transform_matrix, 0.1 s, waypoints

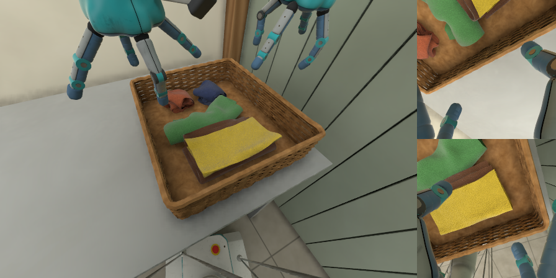R 455 -204 264, 15 5 -99, -77 -62 -14, 93, tips 0 -53 123, 95 0 109, 0 53 124, -93 0 111. L 391 54 263, 16 5 -99, -87 -46 -16, 93, tips 0 54 123, 96 0 108, 0 -53 124, -96 0 108. Base. Head -9 51. Camera 151 -11 389, 61 -9 -78, -15 -99 0
right matrix: 0.621 -0.770 0.148 0.455 -0.782 -0.622 0.045 -0.204 0.057 -0.144 -0.988 0.264; gripper: 0.093; thumb: 0.000 -0.053 0.123; index: 0.095 0.000 0.109; middle: 0.000 0.053 0.124; ring: -0.093 0.000 0.111
left matrix: 0.462 -0.873 0.156 0.391 -0.886 -0.460 0.054 0.054 0.024 -0.163 -0.986 0.263; gripper: 0.093; thumb: 0.000 0.054 0.123; index: 0.096 0.000 0.108; middle: 0.000 -0.053 0.124; ring: -0.096 0.000 0.108
base: 0.000 0.000 0.000
head: -0.150 0.899

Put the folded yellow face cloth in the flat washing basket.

right matrix: 0.613 -0.774 0.156 0.454 -0.787 -0.615 0.043 -0.203 0.063 -0.149 -0.987 0.267; gripper: 0.104; thumb: 0.000 -0.060 0.123; index: 0.097 0.000 0.108; middle: 0.000 0.060 0.124; ring: -0.096 0.000 0.108
left matrix: 0.461 -0.876 0.138 0.390 -0.887 -0.458 0.054 0.059 0.016 -0.148 -0.989 0.267; gripper: 0.103; thumb: 0.000 0.060 0.123; index: 0.097 0.000 0.109; middle: 0.000 -0.060 0.124; ring: -0.095 0.000 0.109
